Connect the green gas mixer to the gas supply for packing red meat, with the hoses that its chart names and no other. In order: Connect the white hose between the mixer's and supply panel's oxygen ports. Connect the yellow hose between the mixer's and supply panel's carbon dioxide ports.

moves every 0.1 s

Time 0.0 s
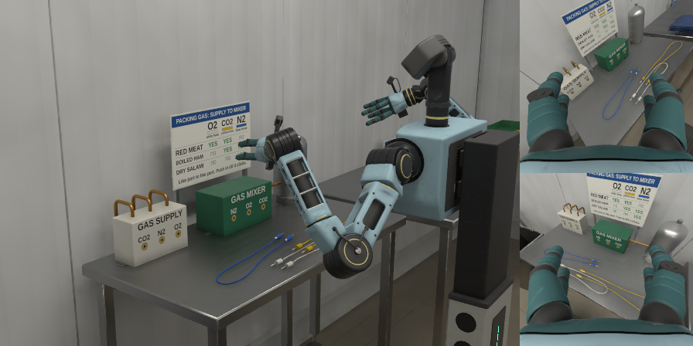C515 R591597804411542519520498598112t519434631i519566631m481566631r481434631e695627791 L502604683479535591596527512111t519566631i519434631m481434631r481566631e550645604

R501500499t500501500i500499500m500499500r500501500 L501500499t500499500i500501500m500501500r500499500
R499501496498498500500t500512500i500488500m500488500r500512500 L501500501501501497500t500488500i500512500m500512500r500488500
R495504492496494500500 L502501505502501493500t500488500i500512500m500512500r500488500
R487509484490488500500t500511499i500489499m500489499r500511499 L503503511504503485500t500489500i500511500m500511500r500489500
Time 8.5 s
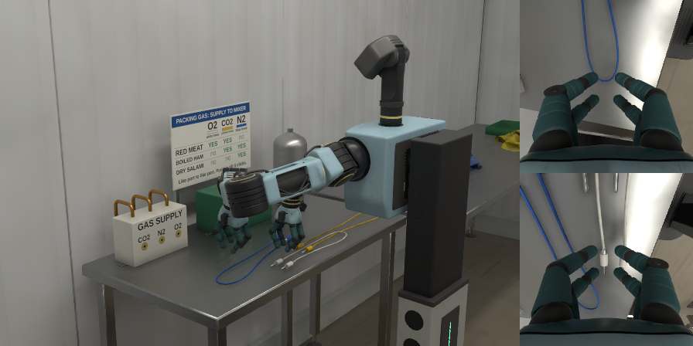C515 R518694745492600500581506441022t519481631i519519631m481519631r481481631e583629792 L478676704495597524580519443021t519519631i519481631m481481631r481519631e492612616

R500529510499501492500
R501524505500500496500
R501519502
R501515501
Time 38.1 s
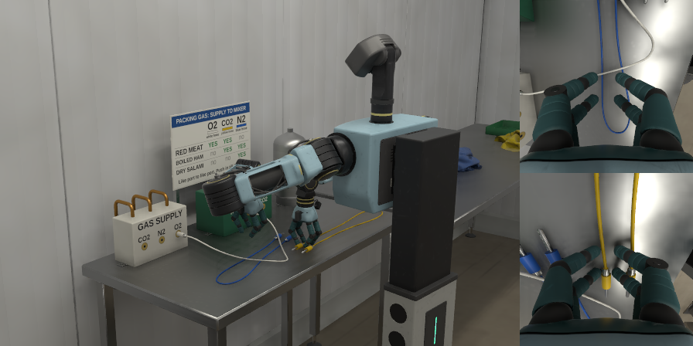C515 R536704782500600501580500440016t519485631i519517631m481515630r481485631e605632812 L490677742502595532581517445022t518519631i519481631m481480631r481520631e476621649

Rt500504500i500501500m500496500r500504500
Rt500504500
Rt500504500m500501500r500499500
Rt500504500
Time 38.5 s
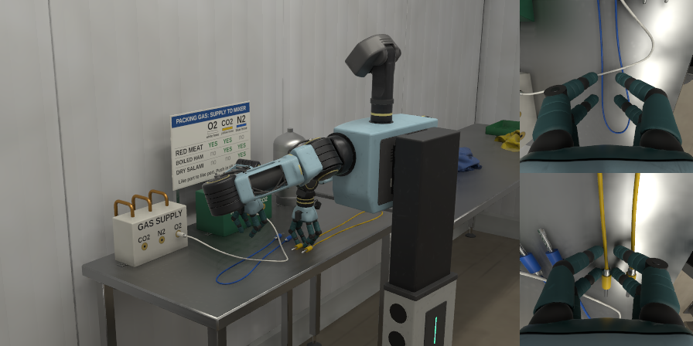C515 R536704782499600500580501440012t519489631i519517630m481514631r481486631e605632812 L490677742502595532581517445022t518519631i519481631m481480631r481520631e476621649

Rt500503499i500494499m500494498r500506498
Rt500512494i500479492m500479491r500521491
Rt500520488i500467482m500467481r500533481
R502503500t500520488i500469480m500465478r500535478
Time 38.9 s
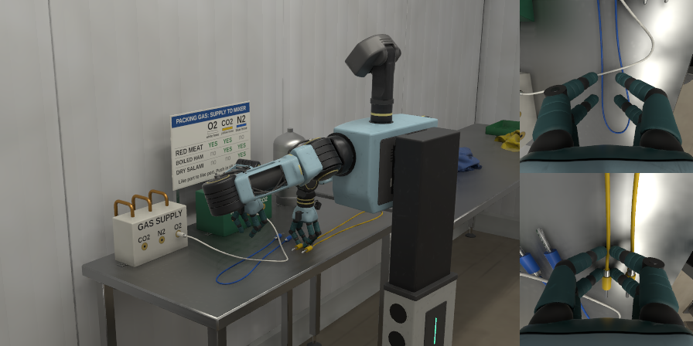C515 R537704782499600500580500440002t518493629i519511629m481512629r481489629e605632812 L490677742502595532581517445022t518519631i519481631m481480631r481520631e476621649

R501501500
R501495502t500520488
R499486505
R497475511501501501500 L504500501
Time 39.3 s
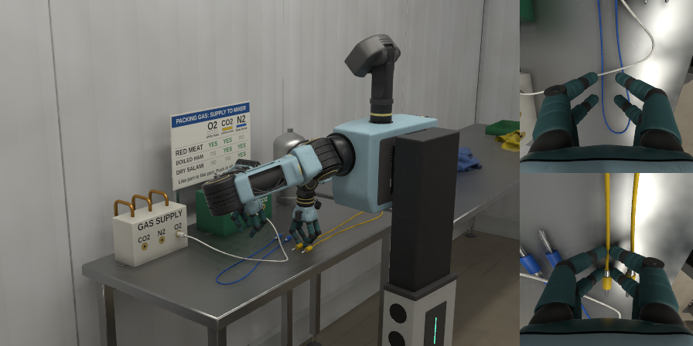C515 R536703782500600500580500440001t518494629i519511629m481512630r481490630e605631812 L490677742502595532581517445022t518519631i519481631m481480631r481520631e476621649

R495464517t500515491i500476486m500472484r500527484 L509500502
R493459527502502503500t500510496i500485493m500480491r500519491 L518502505
R488457537503504505500t500507497i500488495m500484493r500515493 L529503509
R485462548505506508500m500483493 L539505513
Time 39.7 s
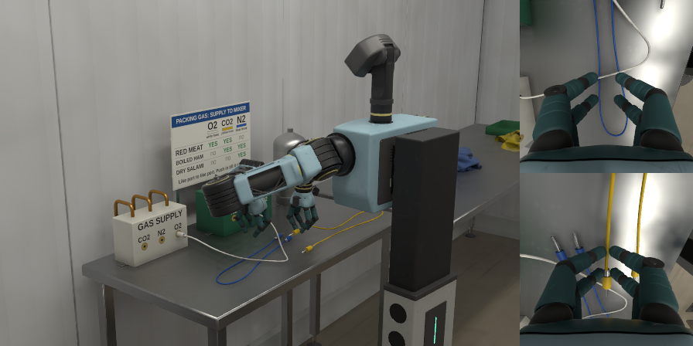C515 R534691790497600502579503438002t518493629i519511629m481512630r481489630e607626815 L494678744502595532581517445022t518519631i519481631m481480631r481520631e476623652

R481469558506509512500t500508496 L549506516
R481477561508511515500 L555507518
R482485559508512516500t500509496i500485494m500480491r500518492 L559507519
R485490549508510514500t500512494i500481491m500477488r500521489 L560507519
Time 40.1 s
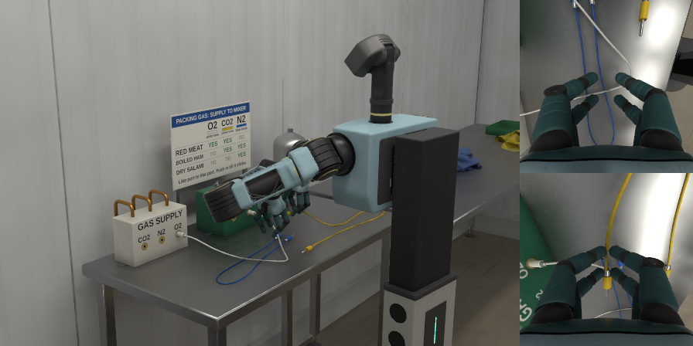C515 R527683809484598510570518431002t518493629i519511629m481512631r481489630e611622817 L510680749501595532581517444022t518519631i519481631m481480631r481520631e476631663

R490494535506507510500t500514492i500478488m500473485r500525486 L560507519e512526549
R494497522504504507500t500517490i500475485m500470482r500528483 L556507517e515523548
R497498510502502504500t500519489i500472482m500467479r500531480 L551506515e516519544
Rt500514493i500479489m500474486r500524487 L542505512
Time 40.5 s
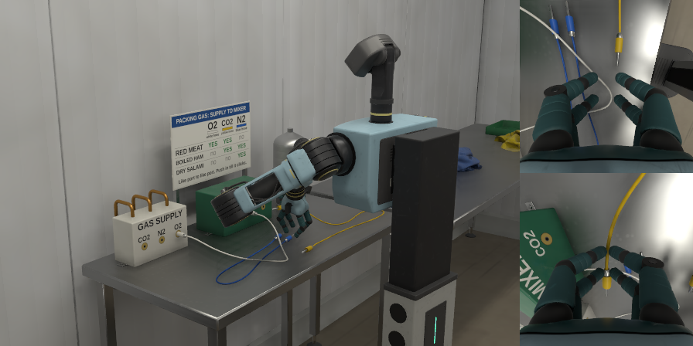C515 R524681818475596515563528428001t518493629i519511629m481512630r481490630e613622818 L528683756501595532581517445022t518519631i519481631m481480631r481520631e481639679

Rt500508496i500487494m500483492r500516492 L531503509
L520502506
hold
L505500500
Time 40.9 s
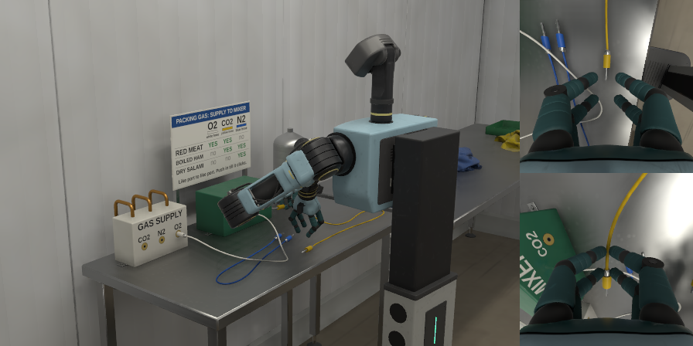C515 R524681818475596516563528428002t518493629i519511629m481512631r481489630e613622818 L536683758501595532581517445022t518519631i519481631m481480631r481520631e484642686

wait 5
L500500499
R500500498
L500500498
hold
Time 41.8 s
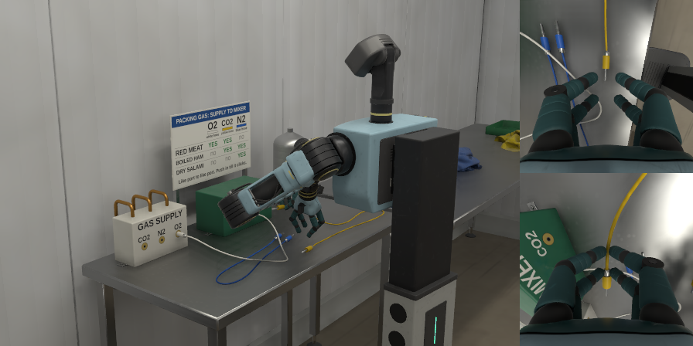C515 R523681818475595516563529428002t518493629i519511629m481512631r481489630e613622817 L537684758502595532581517445022t518519631i519481631m481480631r481520631e484642686

R500499499 L500500499
L500500499
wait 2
L501501501499500500500
L503504505497500500500
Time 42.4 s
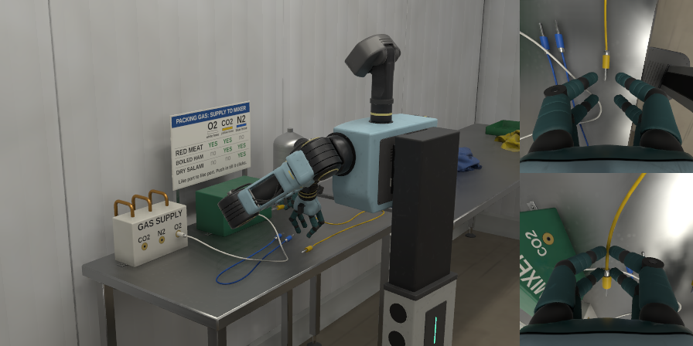C515 R523681818475596516563529428002t518493629i519511629m481512631r481489630e613622817 L537684758502595531581517444022t518519631i519481631m481480631r481520631e484642686

L506509513493500500500
L510514521490500501500
L513520529486501501500
L517525535483501501500
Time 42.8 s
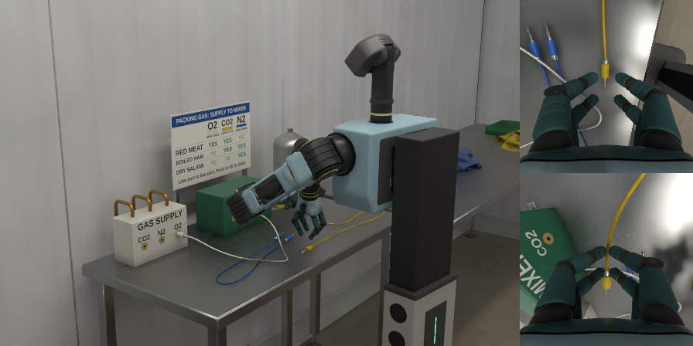C515 R523681818475596516563529428002t518493629i519511629m481512631r481489630e613622817 L539689765501598520581511442022t518519631i519481631m481480631r481520631e488644695

L517527535482501501500
L515527531484501501500
L512525522488501501500
L508524514493501501500
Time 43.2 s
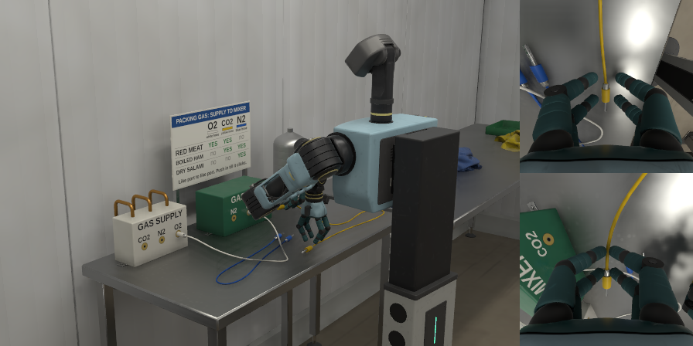C515 R523681818475596516563528428002t518493629i519511629m481512631r481489630e613622817 L543697774500600503580501441022t518519631i519481631m481480631r481520631e499644710

L504522507
L502519502499500500500
L500515500
L500511499
